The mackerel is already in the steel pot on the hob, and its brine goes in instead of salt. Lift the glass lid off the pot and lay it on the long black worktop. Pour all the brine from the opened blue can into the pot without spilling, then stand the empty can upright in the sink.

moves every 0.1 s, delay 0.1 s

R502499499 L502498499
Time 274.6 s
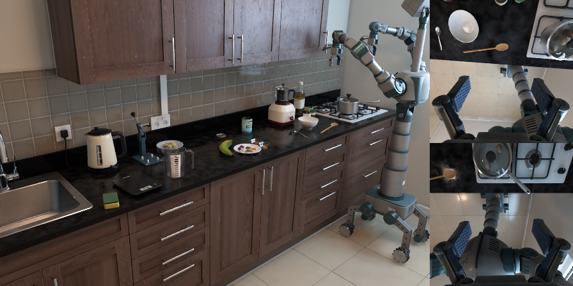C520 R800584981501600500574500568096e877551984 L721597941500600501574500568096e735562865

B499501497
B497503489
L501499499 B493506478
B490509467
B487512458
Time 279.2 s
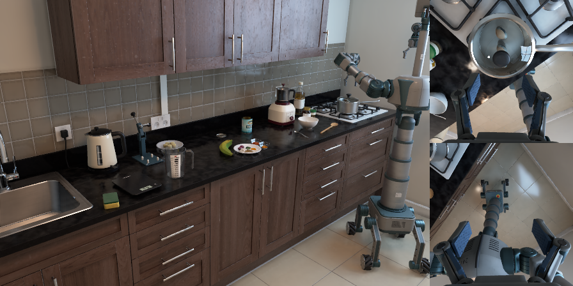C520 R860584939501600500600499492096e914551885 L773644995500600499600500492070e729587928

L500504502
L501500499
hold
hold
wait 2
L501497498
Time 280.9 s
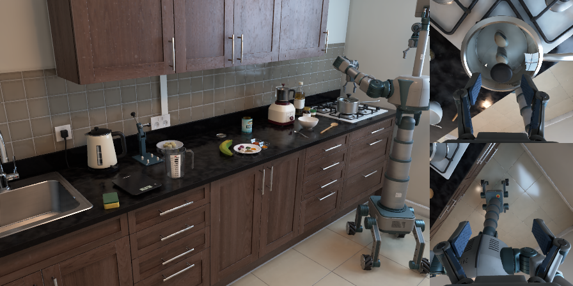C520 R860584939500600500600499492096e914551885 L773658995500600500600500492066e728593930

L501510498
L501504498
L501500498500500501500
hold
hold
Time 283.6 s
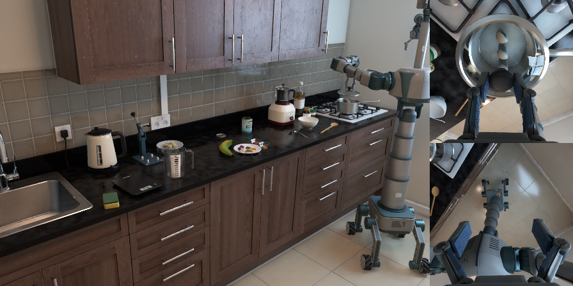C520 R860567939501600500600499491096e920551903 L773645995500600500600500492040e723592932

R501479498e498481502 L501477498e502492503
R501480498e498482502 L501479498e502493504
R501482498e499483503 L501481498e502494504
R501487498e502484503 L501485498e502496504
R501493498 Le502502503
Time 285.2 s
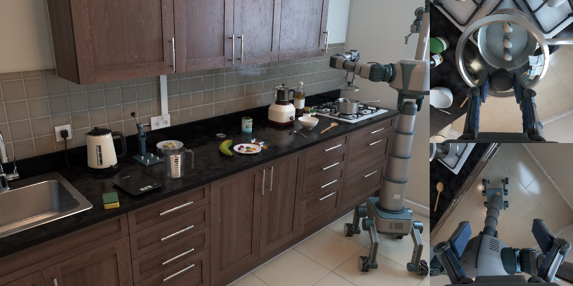C520 R852558931500600500600500491096e907540893 L765635987499600500600501492040e709589922

B458544499
L497498499 B456545499
B454546499
B454546499
B456544498
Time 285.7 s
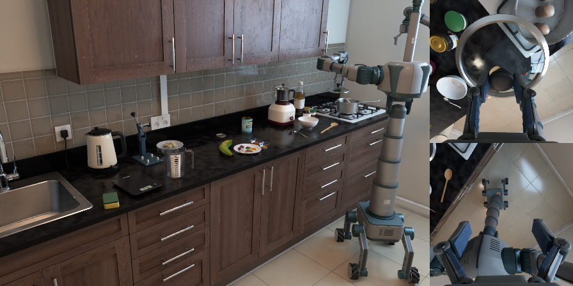C520 R822558909501600500600499491096e881541870 L736636966500600500600500491040e683589901

B460541499
B464537499
B469532499
B476525499
B483518500
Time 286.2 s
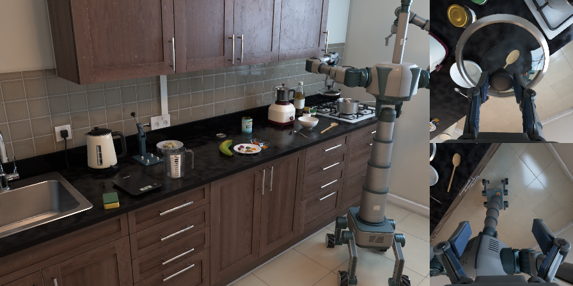C520 R800558890501600500600499490096e861541853 L715635947500600500600500491040e664589886

B491509500
hold
hold
hold
hold
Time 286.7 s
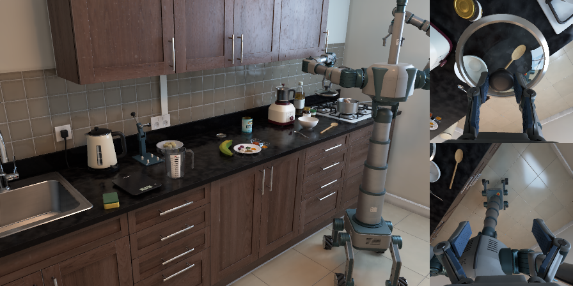C520 R799558888501600500600499490096e860541851 L713636945499600500600501491040e662589884

hold
hold
hold
hold
hold
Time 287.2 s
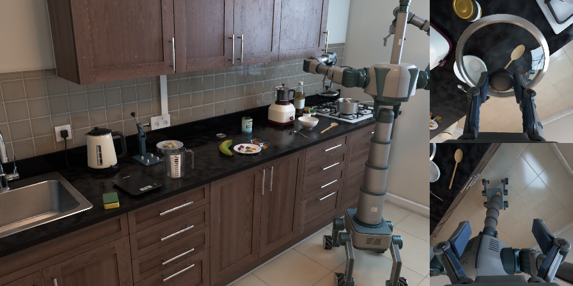C520 R798558888501600500600499490096e858541851 L712635945500600500600500491040e661589883

hold
L498498493500499500500
L492500487500497500500
L482504478500494500500
L473507470500492500500
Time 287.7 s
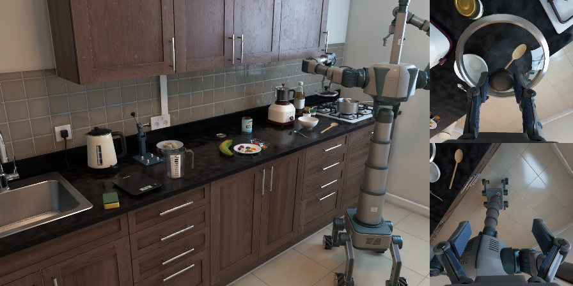C520 R798558888501600500600499490096e858541851 L709637942500600500600500494040e655590880

L467510464500490500500
L464511461500489500500
L463511460499489500500
L463511460499489500500
L463511460499488500500
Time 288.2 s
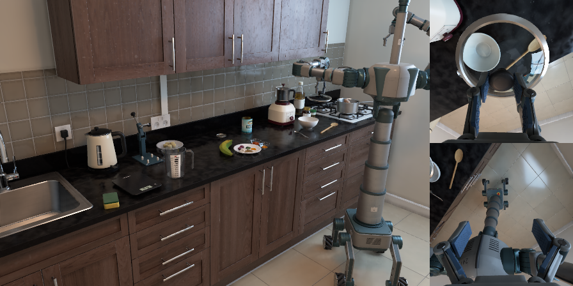C520 R798558888501600500600499490096e858541851 L691644922500600501599500514040e635594860

R502499498 L464511460499488500500
L465511460499489500500
L464511460499489501500
L464511459500489501500
L464511459500488500500
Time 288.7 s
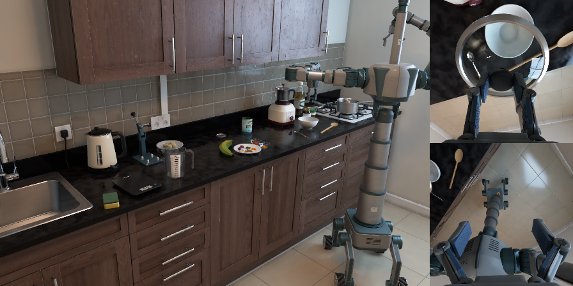C520 R798558888501600500600499490096e858541851 L670651901500600500594500535040e622598833

L463511460499488500500
L464511460499489500500
Re498500501 L464511460500489500500e496503447
L464511460500489501500e500504447
L464511460499489501500e504502450
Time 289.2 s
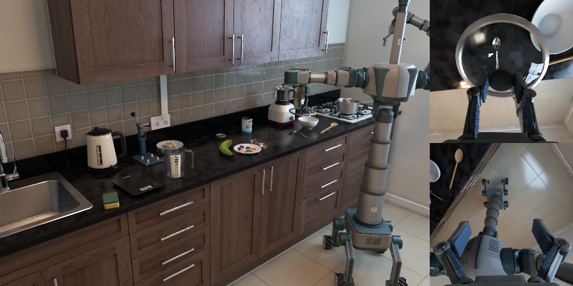C520 R798558888501600500600499490096e858541851 L650659879500600501584499554040e619599802

L465512460499489500500
L466516462500488500500
L469523465500488501500
L476533472500488501500e506500479
L483541479500488501500e502503492
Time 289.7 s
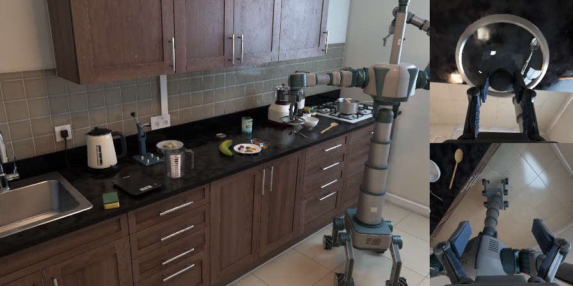C520 R798558887501600500600499490096e858541851 L632671859500600500570500572040e623598781

Re498500501 L488542486500489501500e499505502
Re499499501 L492537490500491500500e498505507
L497528494500495500500e497503510
Re498501501 L499519497500498501500e497503510
L501513498
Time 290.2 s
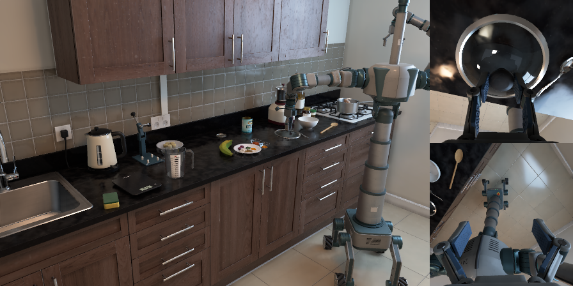C520 R798558888501600500600499490096e858541851 L626693854500600500558500582040e622600783

L501509499
L501504498
L501500498500499500532
hold
L502498499
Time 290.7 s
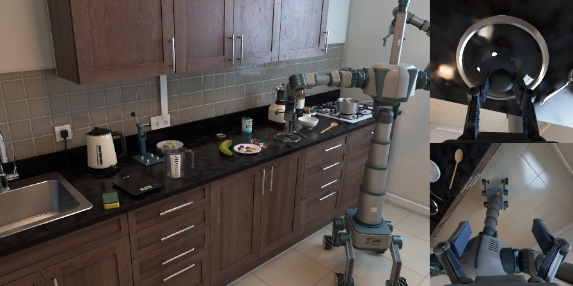C520 R798558888501600500600499490096e858541851 L626697853500600500557500582047e622600785

hold
hold
hold
hold
hold
L501492499
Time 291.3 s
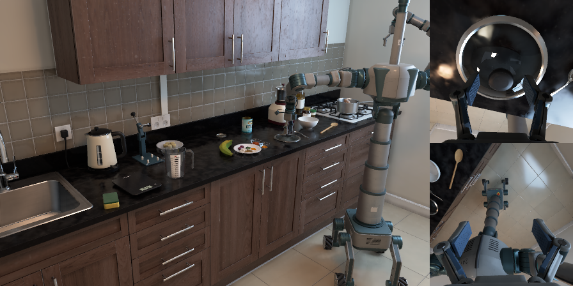C520 R798558888501600500600499490096e858541851 L626697854500600500557500582072e622600785

L500484499
L498472501e503498489
L494463504501500501524e504500487
L487462510504499506500
L479467515507498512500
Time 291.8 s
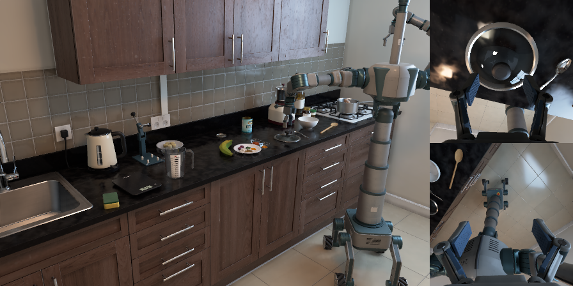C520 R798558887501600500600499490096e858541851 L623682856496600503556500583084e624599779

L473472519509497515500
L470474522509496516500e499500502
L468477523509496516500e499503504
L467481523510497516500e498504508
L466486524510497516500e497503511
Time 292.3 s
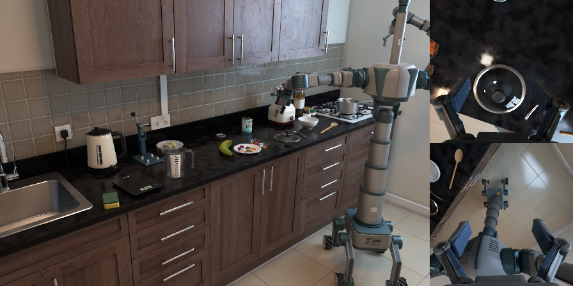C520 R798558888501600500600499490096e858541851 L606670868467593517550501586096e624599780

L466491524510497516500e496504514
L465497525510497517500
L465502524510497517500
L467504523509497515500
L471504521508497514500e496507523
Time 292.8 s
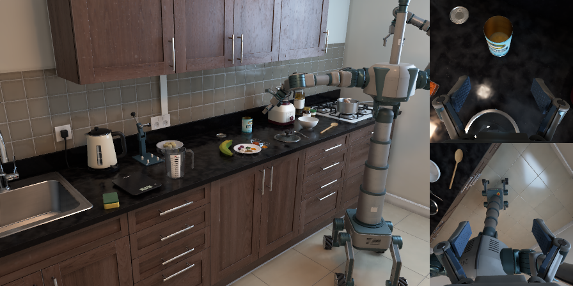C520 R798558888501600500600499490096e858541851 L586669881441576528544500590096e621600790

L479503515506498511500e497507517
L488501508504500507500e498502512
L495500502502500503500
hold
hold
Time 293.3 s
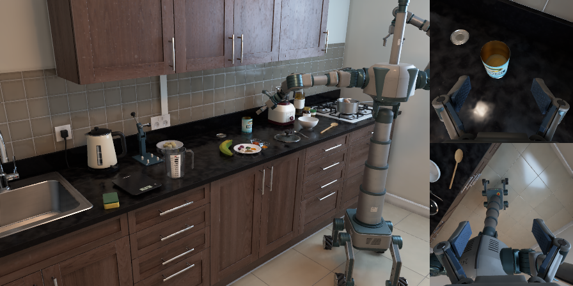C520 R798558888501600500600499490096e858541851 L579671886433567531542500591096e620602795

hold
L497502499
L492508499
L486518500
L479526500500500501500
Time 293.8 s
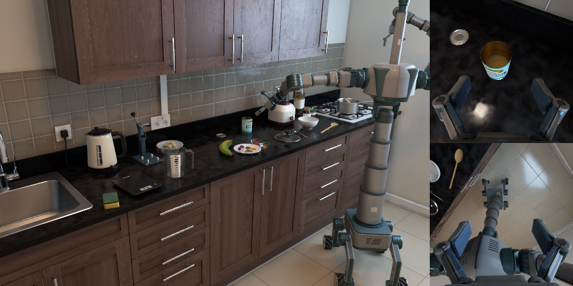C520 R798558888501600500600499490096e858541851 L575676886433567531542500591096e619602798

L473530504
L470530508e498498542
L474525509e500499543
L480520508
L486513506
